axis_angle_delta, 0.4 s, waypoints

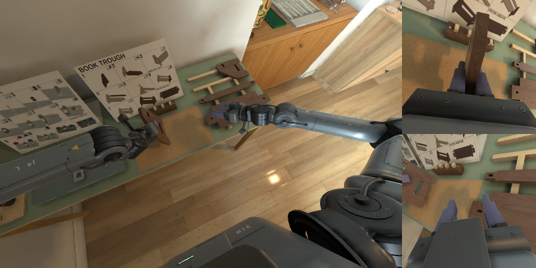R 495 -231 130, 68 53 -51, 44 -85 -29, 54. L 539 79 141, 65 -24 -72, 0 -95 31, 18. Base. Camera 211 -22 703, 33 -14 -93, -39 -92 0

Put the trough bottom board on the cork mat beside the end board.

right position: -2.3 -4.6 -1.2; rotation: -0.69 -0.62 0.37 25.1
left position: -3.3 9.0 -1.4; rotation: 1.00 0.01 0.03 14.9; gripper: 0.0
base: 0.0 0.0 0.0
